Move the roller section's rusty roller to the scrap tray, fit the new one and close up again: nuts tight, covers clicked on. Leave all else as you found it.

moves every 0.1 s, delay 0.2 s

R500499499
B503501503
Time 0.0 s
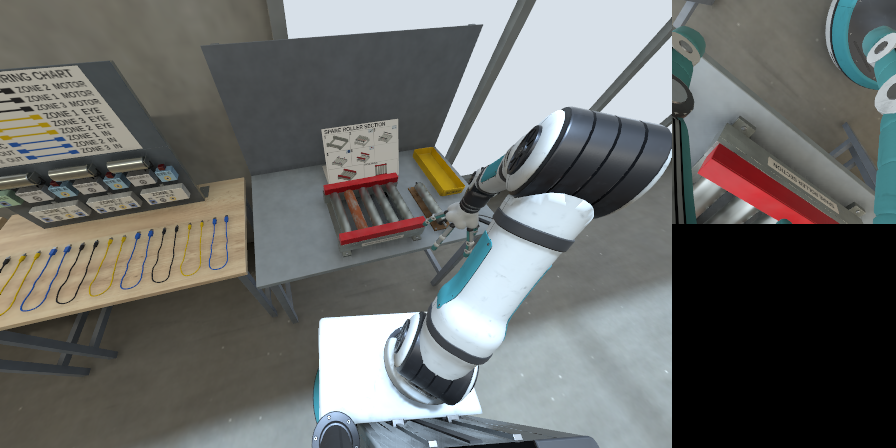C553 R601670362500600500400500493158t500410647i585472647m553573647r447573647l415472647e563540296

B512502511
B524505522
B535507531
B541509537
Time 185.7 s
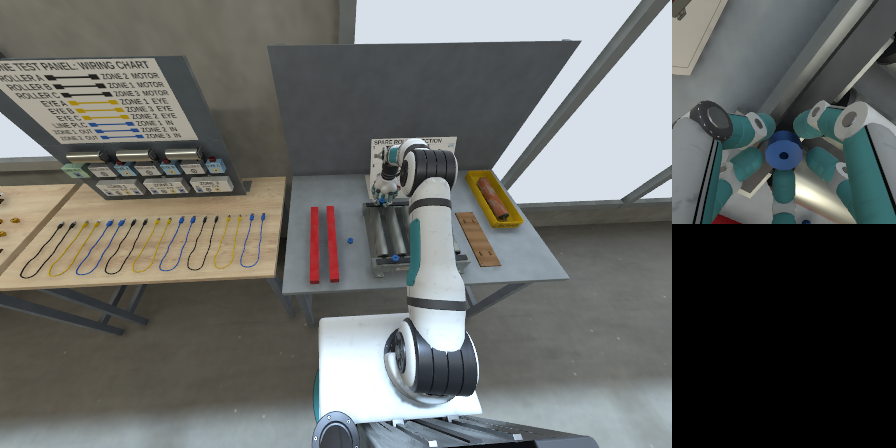C553 R551696427500600500464500407029t500479646i522493646m513518647r486519646l479493647e547581339

R500499498500554500500t500501500i499500500r500499500l502501499
R500500499500555501500t500506496i494502496m494493495r504494496l508502495
R501500499500555501500t500511493i487505492m490488491r508489492l514504491
R501499499500555500500t500515492i482507489m487485488r510485489l519506489
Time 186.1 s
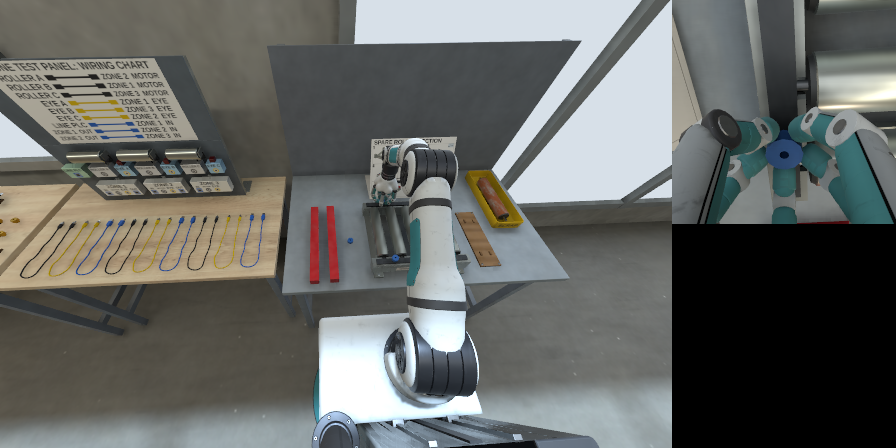C553 R551696427500600500413500450024t500480648i519493647m512516648r488517647l482494648e547581339

R500499499500555500500t500514493i483506490
R500499499500555500500t500513493l517505490
R500498499500554500500r510487491
R500498499500554500500
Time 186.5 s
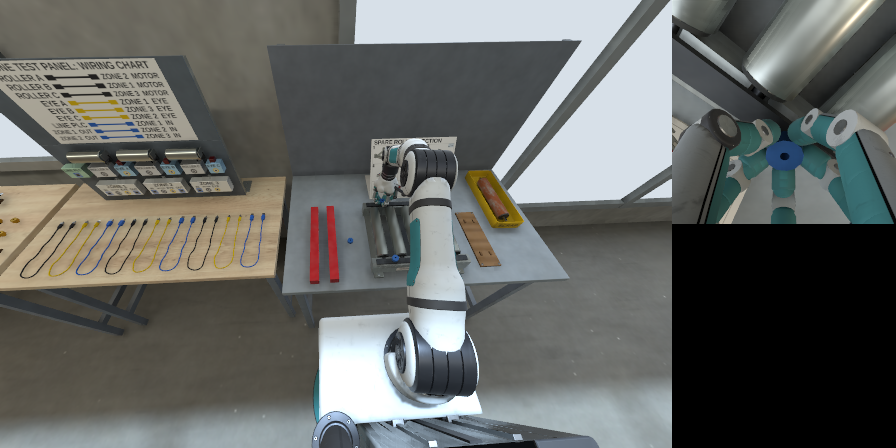C553 R551696427500600500404500528021t500482646i518494646m512515647r489515646l483494646e547581339

R500498499500555501500
R500498499500555501500
R500499499500555500500
R500499499500555500500
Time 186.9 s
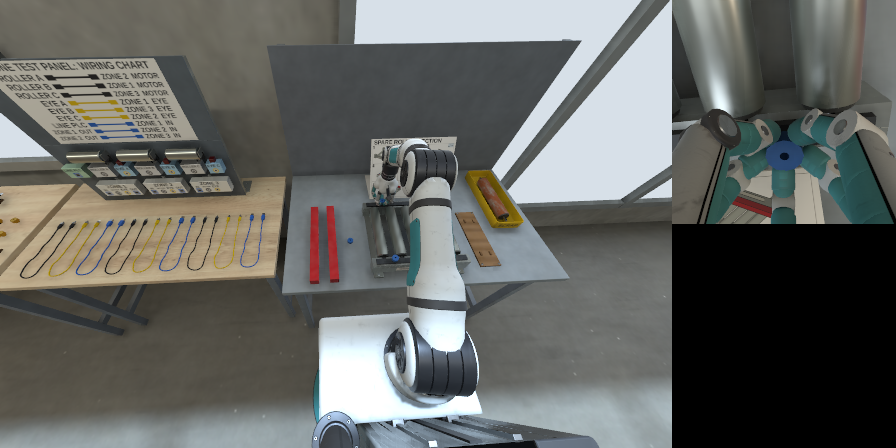C553 R551696427500600500463500593021t500482646i518494646m512515647r489515646l483494646e547581339

R500498499500555500500
R501498499500554500500
R501499499501554500500
R501498499501555500500
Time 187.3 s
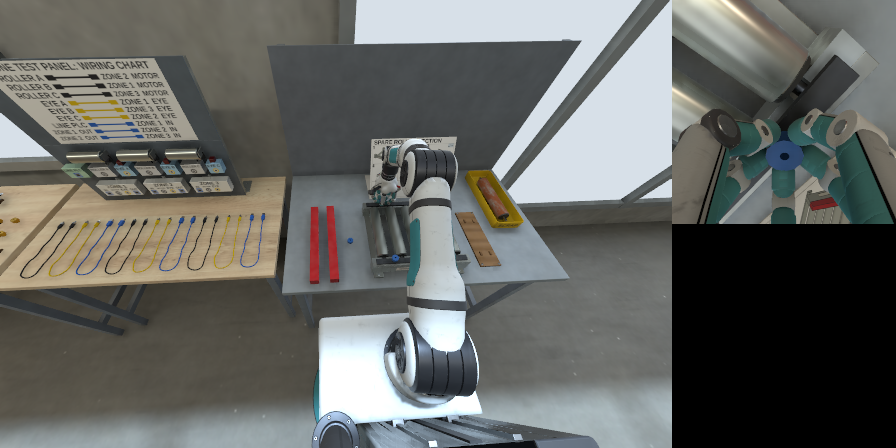C553 R551696427500600500532500595021t500482646i518494646m512515647r489515646l483494646e547581339

R501498499500555500500
R501499499500555500500
R501499499500555500500i483504490
R501498499500555500500
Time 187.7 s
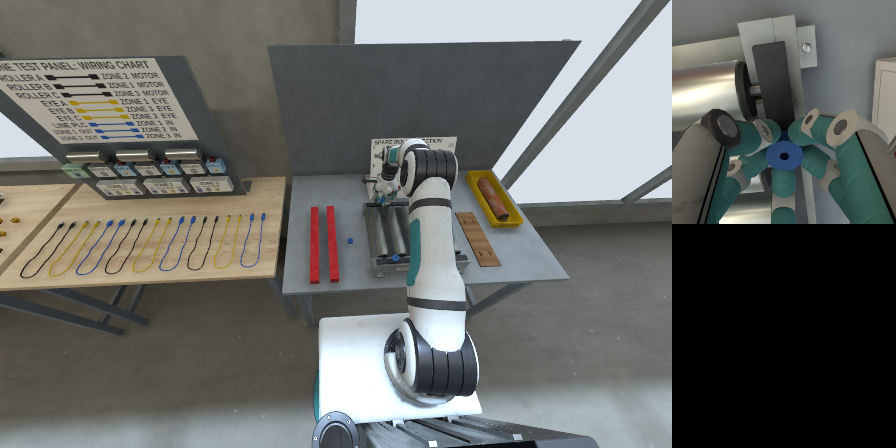C553 R551696427500600500594500534021t500482646i518494646m512515646r489515646l483494646e547581339

R501499499500554500500
R501499499501554500500
R501498499501555500500
R501498499500555500500
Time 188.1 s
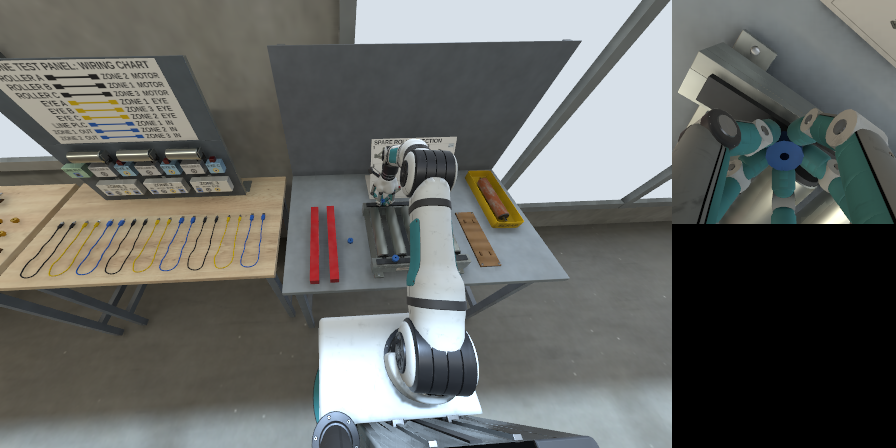C553 R551696427500600500594500466021t500482646i518494646m512515646r489515646l483494646e547581339

R501499499500555500500
R501499499500554500500
R501498499500541500500
R501498499500520500500r511488491l517504490
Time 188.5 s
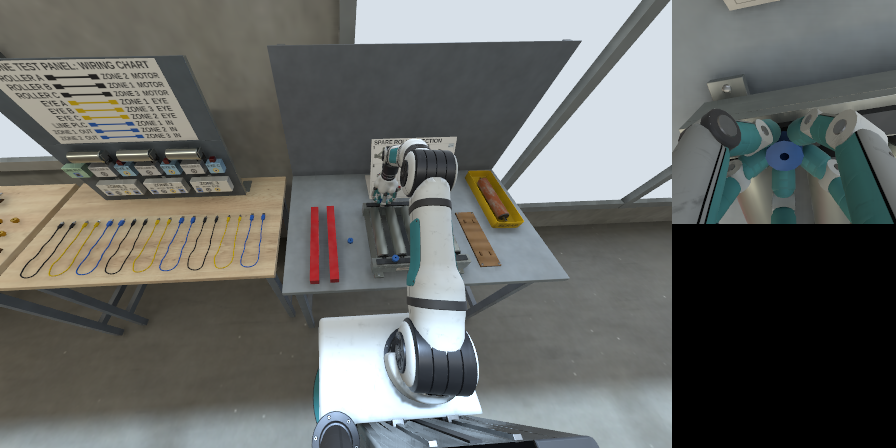C553 R551696427500600500531500405021t500482646i518494646m512515646r489515646l483494646e547581339

hold
hold
Rt500509495i488503494m491490493r508491494l512503494
Rt500503498i496501498m497497498r502497498l504501498
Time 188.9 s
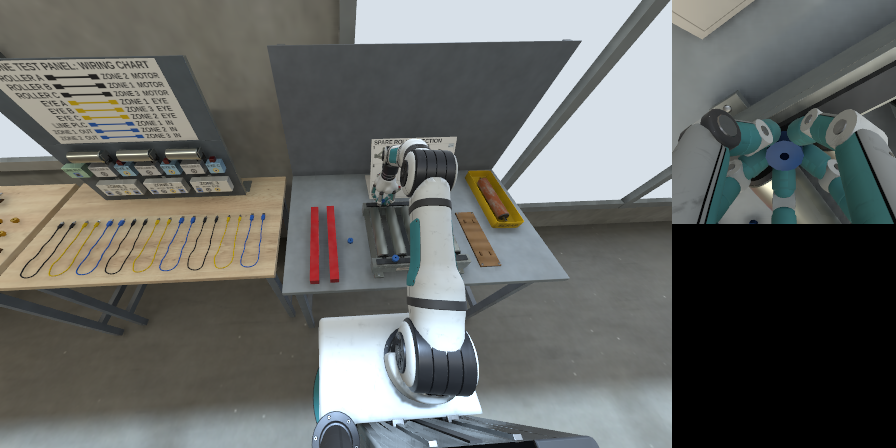C553 R551696427500600500514500401022t500482646i518494646m512515647r489515646l483494646e547581339

Rt500499500i501500500m500501500r499500500l499500500
R501499498500497500500
R501499498500479500500m500501500r500501500
R501499499500459500500t500499500i501500500m501500500l500500499
R501499499500449500500t500497499i503499499m502502499r499503499l497500499
R500499499500446500500t500494500i506498500m503504500r497505500l494499500
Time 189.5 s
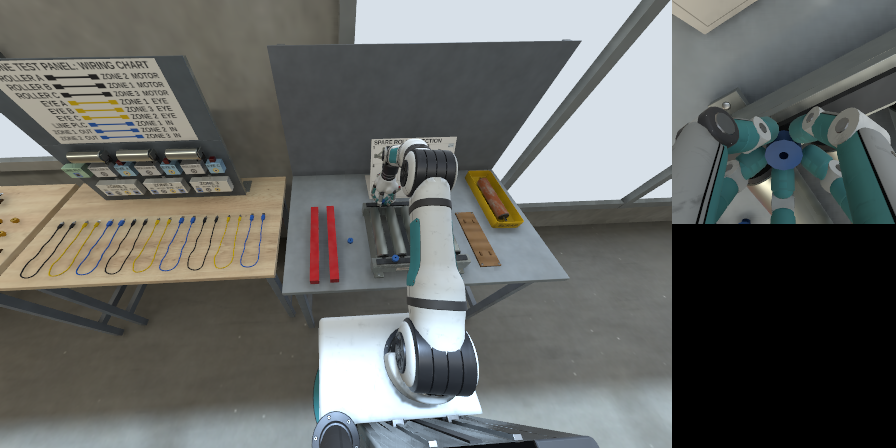C553 R551696427500600500534500406025t500480647i520494646m512517647r487517646l481493647e547581339

R500499499500445500500t500495500i505498500l493499500
R500499499500445500500i503499501r498502501l496499500
R501499499500446500500l499500500
R501499499500446500500m500501500
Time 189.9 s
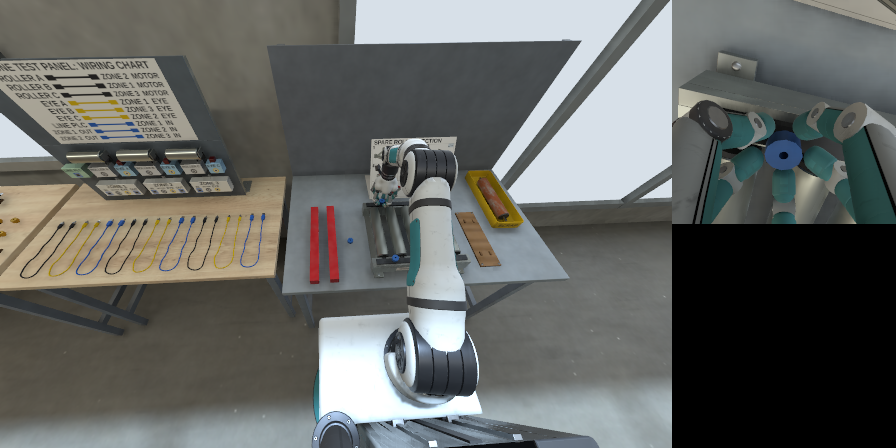C553 R551696427500600500591500458035t500474647i524492646m515520647r485521646l475492646e547581339

R501499499500445500500
R500499499500445500500
R500499499500445500500
R500499499500446500500
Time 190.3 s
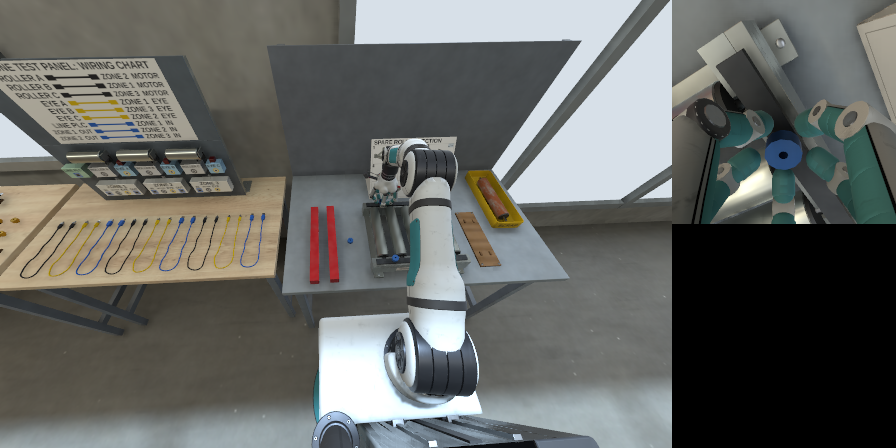C553 R551696427500600500593500536036t500474647i525492647m515521647r484521647l475492646e547581339

R501499499500446500500
R501499499500445500500
R501499499500445500500
R500499499500446500500
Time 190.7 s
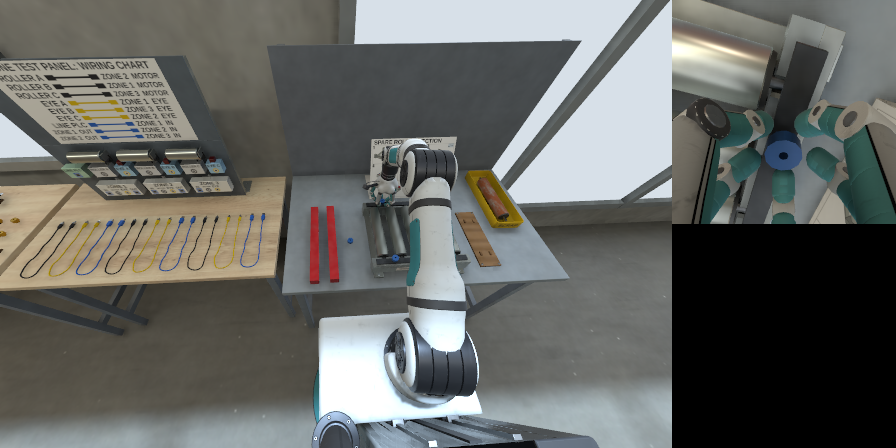C553 R551696427500600500539500592036t500474647i525492647m515521647r484521647l475492646e547581339

R500499499500446500500
R501499499500445500500
R501499499500445500500
R501499498500446500500
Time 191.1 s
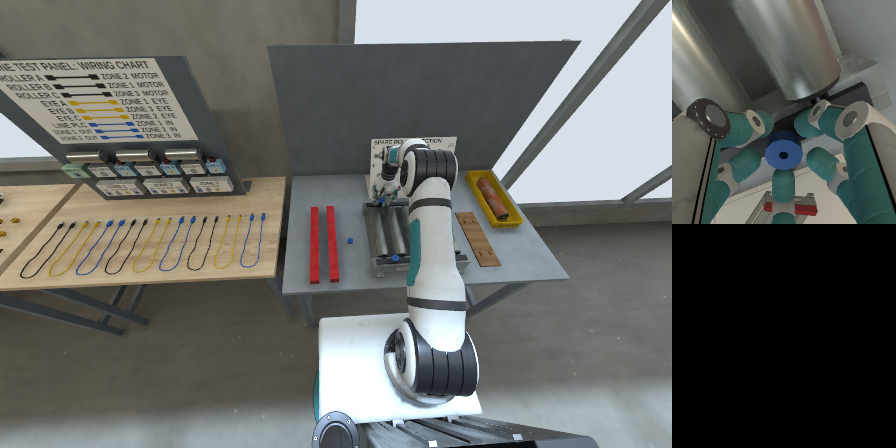C553 R551696427500600500470500595036t500474647i525492647m515521647r484521647l475492646e547581339

R500499498500446500500
R500499499500445500500
R500499499500445500500
R501499499500445500500
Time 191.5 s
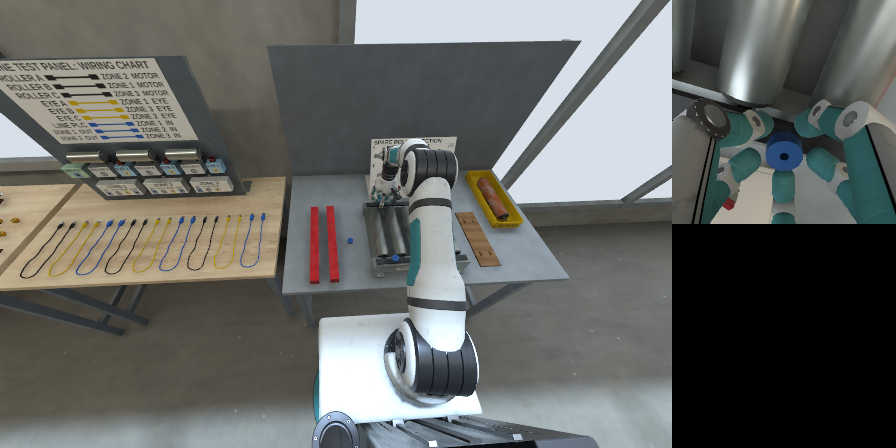C553 R551696427500600500407500536036t500474647i525492647m515521647r484521647l475492646e547581339

R501499499501446500500
R501499499501446500500
R500499499500445500500
R500499499500445500500
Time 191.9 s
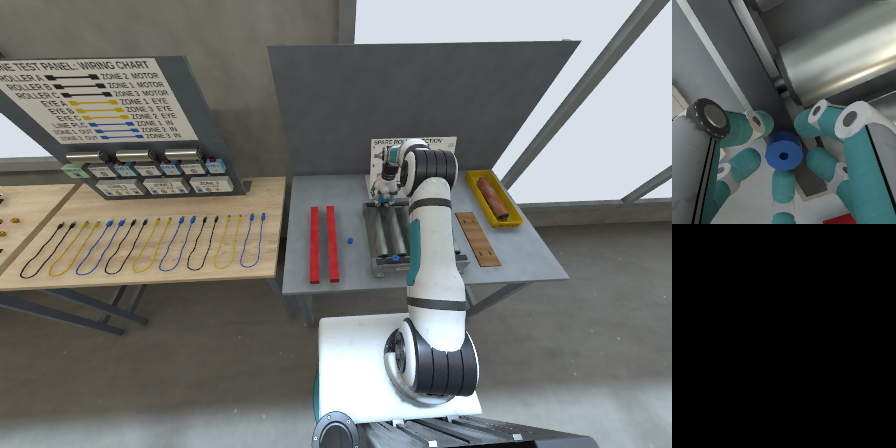C553 R551696427500600500406500467036t500474647i525492647m515521647r484521647l475492646e547581339

R500499499500446500500
R501498499501458500500
R501499499501478500500
hold
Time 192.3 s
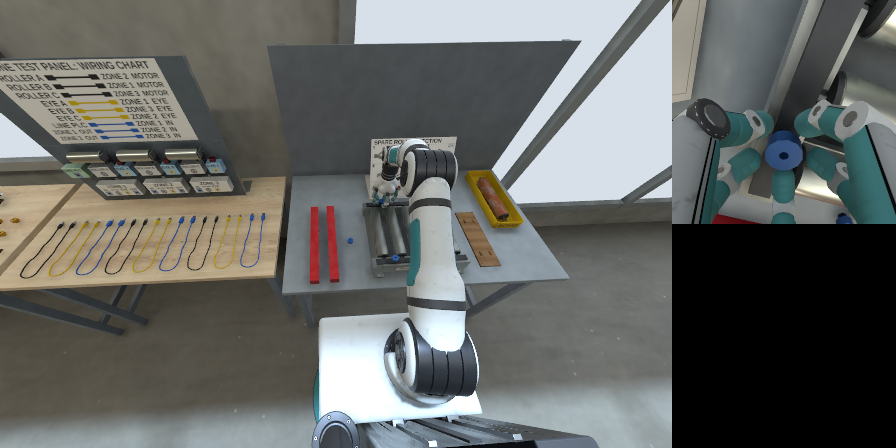C553 R551696427500600500458500409036t500474647i525492647m515521647r484521647l475492646e547581339

hold
hold
Rt500503500i497501500m497497500r503497500l503501500
R500499499500504500500t500507500i493502500m495494500r505494500l506502500
R500499499500523500500t500510500i491503500m494491500r506492500l509503500
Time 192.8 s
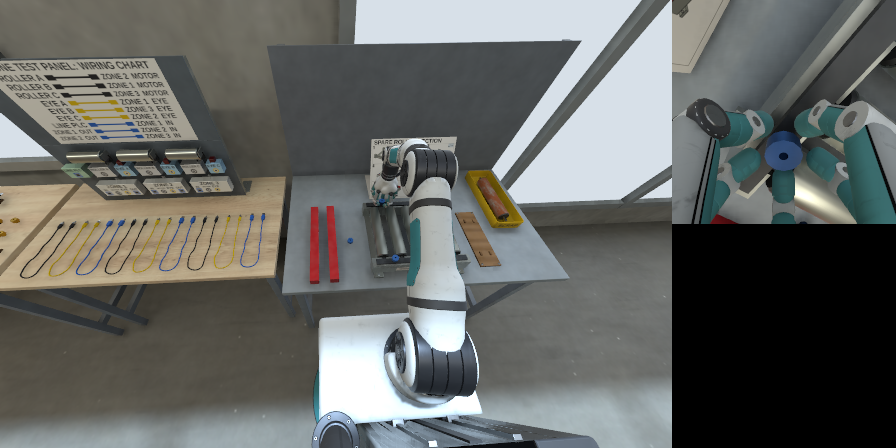C553 R551696427500600500477500403036t500474647i525492647m515521647r484521647l475492646e547581339

R501499499500543500500t500505500i495502500m497495500r503495500
R501499499500552500500t500500499i494502500m499499499r501499500
R501499499500554500500t500504497i495502497m495494496r504495496l504501497
R501499499500555500500t500510495i489504493m491488492r508489492l511503493
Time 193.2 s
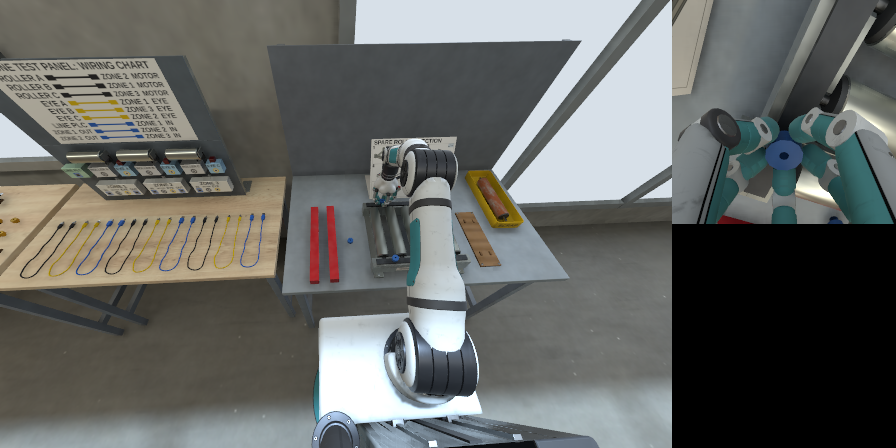C553 R551696427500600500447500415024t500480648i519494647m512516648r489516648l481494647e547581339

R500499499500555501500t500514494i483506489m487483489r511483489l518505490
R500499499500555501500i482507489m487483488r512483488l519505489
R501498499500555500500i483507490r511483489
R501498499500555500500t500513493l518504490
